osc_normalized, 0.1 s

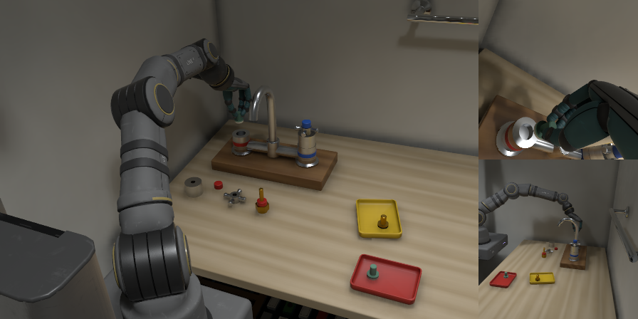R 654 148 150, 0 0 -100, 93 -37 0, 5, tips 13 29 104, 18 48 105, 4 45 105. Base. Camera -385 -404 763, 74 40 -54, 43 -90 -8

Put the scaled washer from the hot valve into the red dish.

[-0.109, -0.024, 0.094, 0.000, 0.000, 0.000, 1.00, 0.000, 0.000, 0.000, 0.000, 0.000, 0.000, 0.000, 0.000, 0.000, 0.000, 0.000, 0.000]
